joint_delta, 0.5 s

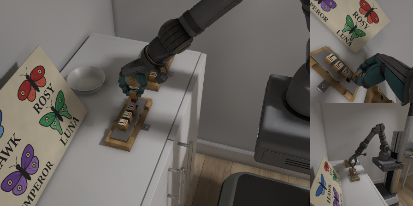R joints -1 19 23 112 -53 24 64, 512 151 81, 0 0 -100, 100 1 0, 15, tips 13 26 104, 18 53 105, 3 53 105. Torso joints 478. Base. Camera 229 804 728, 23 -68 -70, -95 -32 -1

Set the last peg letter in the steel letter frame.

R489509488507465489535485t501517494i499489496m500494497 B500500500
